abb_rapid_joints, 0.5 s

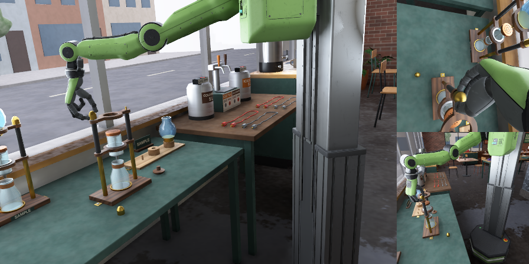R joints 63 8 27 -87 -22, 639 -269 351, -54 -21 -82, 81 15 -57, 23, tips 15 29 124, 24 66 125, 6 68 126, -10 41 65. Torso joints 884. Base. Camera 350 953 595, -7 -96 -28, -99 10 -7
MoveAbsJ [62.7,8.5,27.4,-86.7,-21.9], vmax, fine, tool0;
g_MoveTo 23.0;
Set_thumb [14.9,29.1,124.2];
Set_index [24.0,65.6,124.8];
Set_middle [6.0,68.5,125.5];
Set_ring [-10.0,40.7,65.4];
Set_torso [883.9];
Set_base [0.0,0.0,0.0];

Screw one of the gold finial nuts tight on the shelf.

MoveAbsJ [58.6,10.5,35.6,-91.0,15.2], vmax, fine, tool0;
g_MoveTo 6.4;
Set_thumb [17.7,53.7,115.4];
Set_index [22.0,55.9,121.7];
Set_middle [5.8,53.6,120.1];
Set_ring [-9.9,40.7,59.6];
